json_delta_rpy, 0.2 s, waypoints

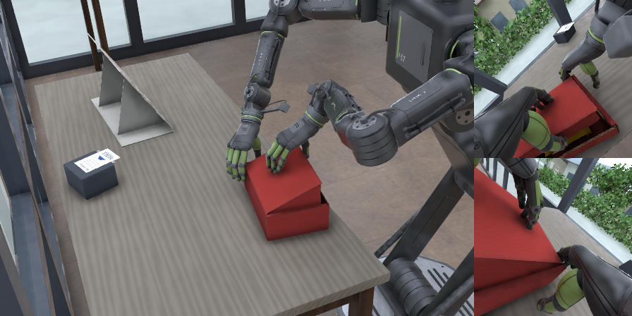R 507 -129 50, -1 24 -97, 72 67 16, 79, tips 15 0 124, 21 94 125, 4 94 125, -12 94 121, -27 95 107. L 418 -33 117, 3 -1 -100, -100 2 -3, 77, tips 15 -7 125, 21 -97 125, 4 -100 124, -12 -93 122, -27 -91 108. Base. Camera 824 1212 975, -17 -83 -54, -97 25 -7

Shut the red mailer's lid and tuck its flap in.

{"right": {"position": {"x": 0.8, "y": 0.6, "z": 0.0}, "rotation": {"roll": -0.2, "pitch": -0.7, "yaw": 0.1}, "grip": 0.82, "thumb": {"thumb_x": -0.1, "thumb_y": -0.3, "thumb_z": -0.6}, "index": {"index_x": 0.2, "index_y": 0.0, "index_z": -0.2}, "middle": {"middle_x": -0.1, "middle_y": 0.5, "middle_z": -0.3}, "ring": {"ring_x": 0.0, "ring_y": -0.1, "ring_z": 0.0}, "little": {"little_x": -0.3, "little_y": 1.2, "little_z": -0.1}}, "left": {"position": {"x": -1.9, "y": 0.5, "z": -12.0}, "rotation": {"roll": 0.0, "pitch": 2.2, "yaw": -0.1}, "grip": 1.00, "thumb": {"thumb_x": 0.0, "thumb_y": 16.4, "thumb_z": -1.0}, "index": {"index_x": 0.0, "index_y": -7.1, "index_z": 0.0}, "middle": {"middle_x": 0.0, "middle_y": -5.6, "middle_z": 1.0}, "ring": {"ring_x": 0.0, "ring_y": -9.9, "ring_z": 0.0}, "little": {"little_x": -1.1, "little_y": -12.6, "little_z": -5.7}}, "base": {"forward": 0.2, "left": -0.3, "turn_left": 0.0}}
